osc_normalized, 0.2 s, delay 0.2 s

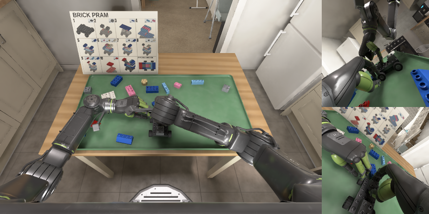R 426 3 58, 1 -1 -100, 100 0 1, 25, tips 16 26 124, 22 67 125, 6 67 125, -10 43 56, -22 42 50. L 438 61 34, 1 -70 -71, 0 71 -70, 11, tips 15 -34 124, 24 -60 125, 6 -60 125, -10 -40 66, -21 -39 59. Base. Head 0 55. Camera 95 1 595, 57 0 -82, 0 -100 0

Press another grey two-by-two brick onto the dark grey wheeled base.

[0.000, 0.000, 0.000, 0.000, 0.000, 0.000, 0.78, -0.009, -0.006, 0.006, 0.000, 0.000, 0.000, 0.000, 0.000, 0.000, 0.000, 0.000, 0.000, 0.000, 0.000, 0.000, 0.000, 0.000, 0.000, 0.000, 0.000, 0.000, 0.83, 0.000, 0.000, 0.000, 0.000, 0.000, 0.000, 0.000, 0.000, 0.000, 0.000, 0.000, 0.000, 0.000, 0.000, 0.000, 0.000, 0.000, 0.000, 0.000, 0.000]
